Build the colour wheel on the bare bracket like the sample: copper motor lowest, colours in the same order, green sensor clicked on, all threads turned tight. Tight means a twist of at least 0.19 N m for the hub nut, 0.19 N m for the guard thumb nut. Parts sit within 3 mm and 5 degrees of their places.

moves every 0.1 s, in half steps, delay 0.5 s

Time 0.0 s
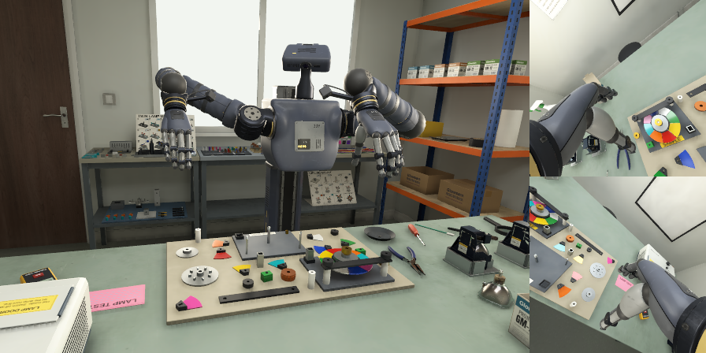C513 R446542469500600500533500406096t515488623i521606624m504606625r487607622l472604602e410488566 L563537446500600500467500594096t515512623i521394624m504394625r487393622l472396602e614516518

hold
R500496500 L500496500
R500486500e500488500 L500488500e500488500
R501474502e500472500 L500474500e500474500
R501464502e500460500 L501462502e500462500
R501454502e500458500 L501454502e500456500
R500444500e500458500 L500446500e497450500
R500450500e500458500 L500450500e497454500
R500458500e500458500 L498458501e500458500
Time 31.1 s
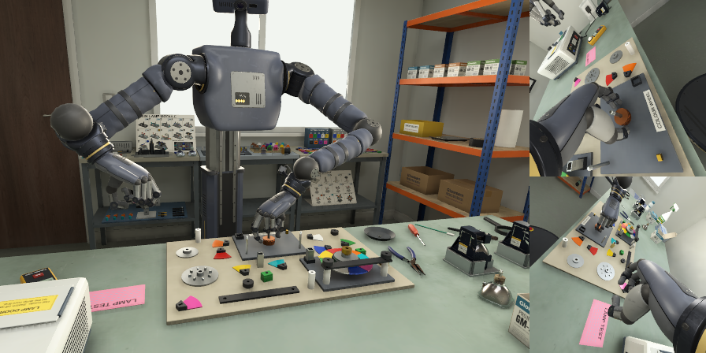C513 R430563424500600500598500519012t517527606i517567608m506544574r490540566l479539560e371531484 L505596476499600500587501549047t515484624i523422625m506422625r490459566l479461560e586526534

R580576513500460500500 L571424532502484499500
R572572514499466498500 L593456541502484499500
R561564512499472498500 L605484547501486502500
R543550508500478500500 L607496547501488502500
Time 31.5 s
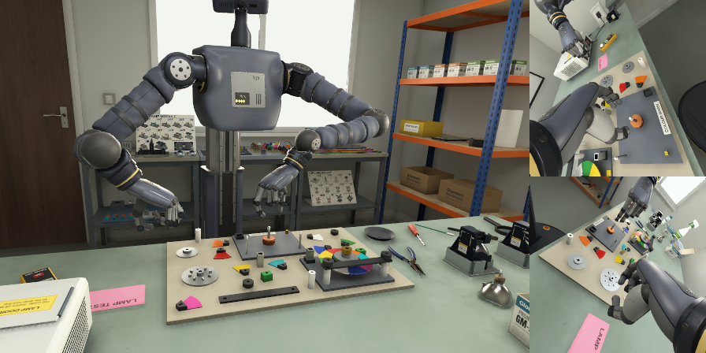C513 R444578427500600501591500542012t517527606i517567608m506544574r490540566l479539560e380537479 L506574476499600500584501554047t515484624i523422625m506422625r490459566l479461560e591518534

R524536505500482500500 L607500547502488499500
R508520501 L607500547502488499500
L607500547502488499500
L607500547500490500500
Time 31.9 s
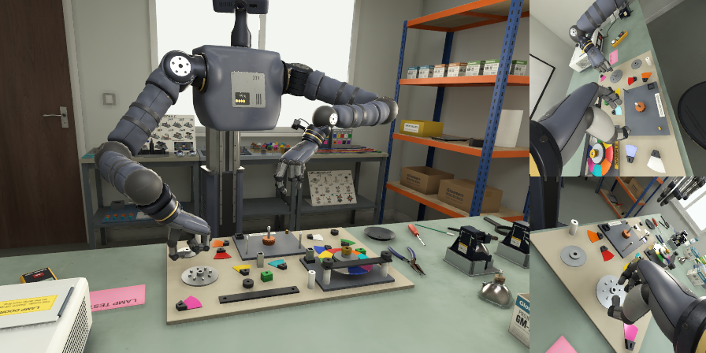C513 R461594429500600501575499566012t517527606i517567608m506544574r490540566l479539560e397543473 L523561483500600500578500563047t515484624i523422625m506422625r490459566l479461560e601507546

L607502547500492500500
L602500544502492499500
L591500539502492499500
L567500530
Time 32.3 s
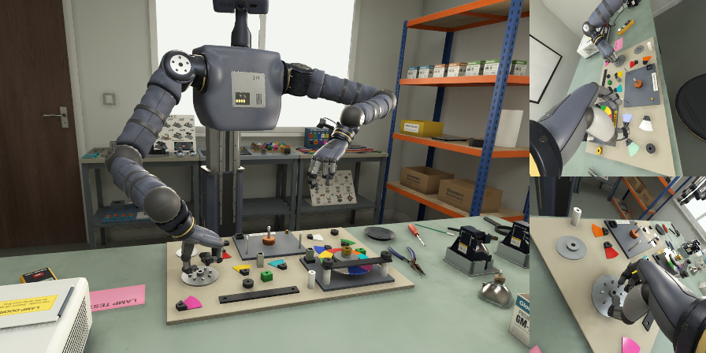C513 R465601430500600501568499573012t517527606i517567608m506544574r490540566l479539560e405545470 L549560495500600500571500571047t515484624i523422625m506422625r490459566l479461560e608499577

L545500521
L524500509
hold
hold
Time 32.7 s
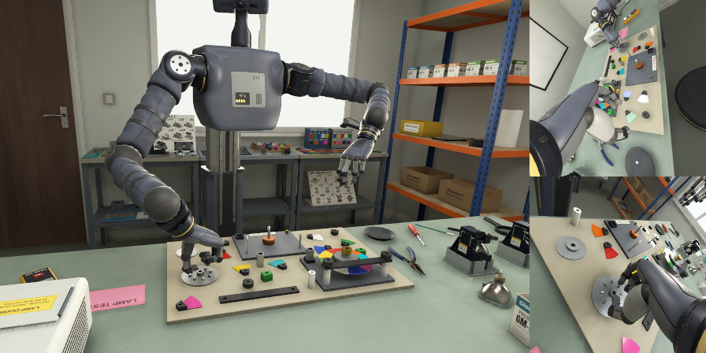C513 R465601430500600501568499573012t517527606i517567608m506544574r490540566l479539560e405545470 L571560505500600500566500575047t515484624i523422625m506422625r490459566l479461560e607492595

L498500501500498500500
L498500501
hold
R500502500500498500500
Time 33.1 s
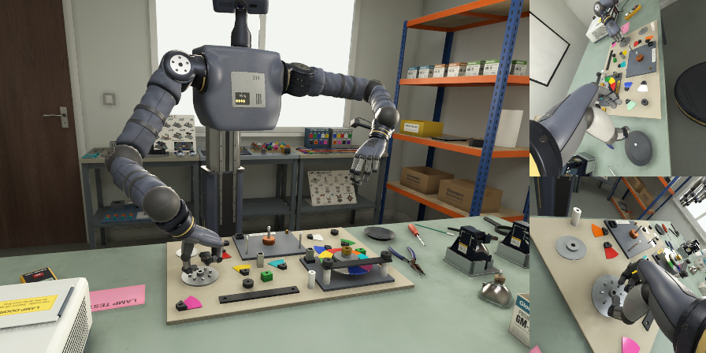C513 R465601430500600501568499573012t517527606i517567608m506544574r490540566l479539560e405545470 L578560507500600500566500575047t515484624i523422625m506422625r490459566l479461560e606491599

R500514500
R500524500499496498500
R500524500
R500516500 L500500500
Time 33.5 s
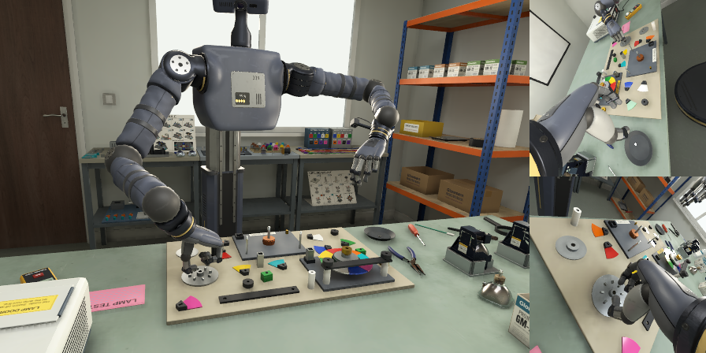C513 R465601430500600501568499573012t517527606i517567608m506544574r490540566l479539560e405545470 L577560507500600500565500576047t515484624i523422625m506422625r490459566l479461560e606491599

R500508500
hold
hold
R499504498501498502500t500499501
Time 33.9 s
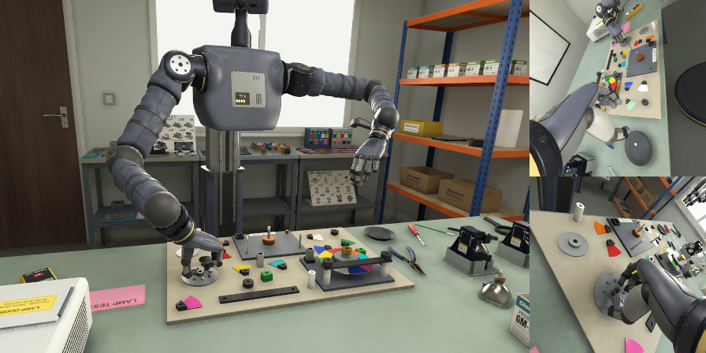C513 R465605430501600500567499575012t517527606i517567608m506544574r490540566l479539560e406546471 L577561507500600500565500576047t515484624i523422625m506422625r490459566l479461560e606491599

R500502500t500503501i500496500
R500502500500498500500t500504501i500495500
hold
Rt500503500i501495500
Rt500503500i501495500
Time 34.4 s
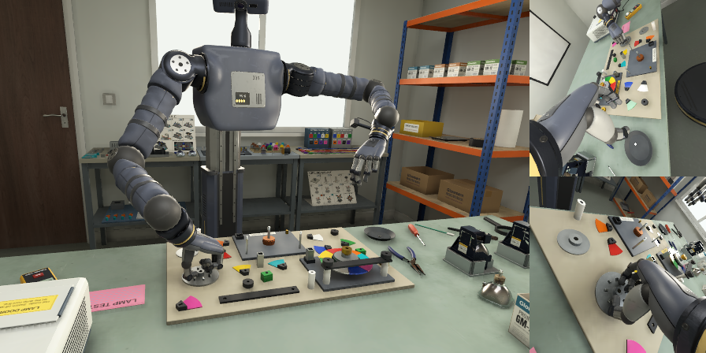C513 R465605430501600500567500575012t517528606i517567607m506544574r490540566l479539560e406546471 L577561507500600500565500576047t515484624i523422625m506422625r490459566l479461560e606491599

hold
Rt500498500i500495500
Rt500501499i500499499m500500499l500500499
Rt500503498i500498498m500500497r500500497l501500497
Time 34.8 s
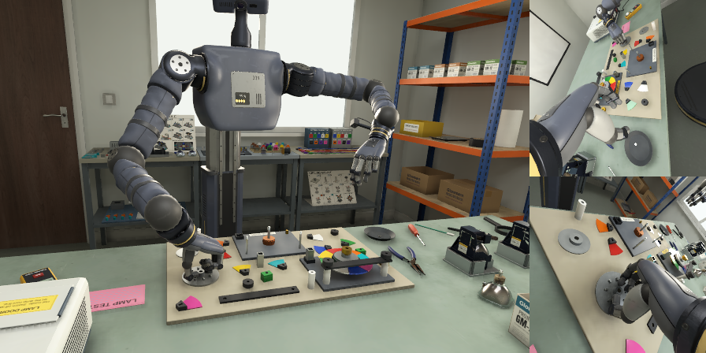C513 R465605430500600500566500575008t517530606i518563608m506544574r490540566l479539560e407546470 L577561507500600500565500576047t515484624i523422625m506422625r490459566l479461560e606491599

hold
Rt500504499i500497499m500500497r500500497
Rm500500497r500500497l500500497
hold
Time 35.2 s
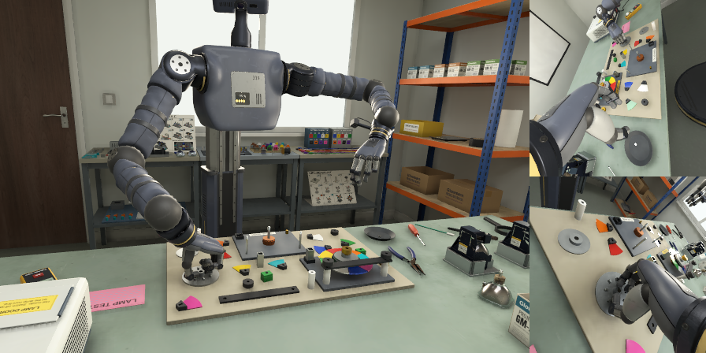C513 R466605430500600500566500575006t518530606i518558608m506544574r490540566l479539560e407546470 L577561507500600500565500576047t515484624i523422625m506422625r490459566l479461560e606491599

Rm500500497r500500497
Rm500500497r500501498l500501498
hold
Ri501496498m500500497r500501499 Lt499503501i499496501m500504498
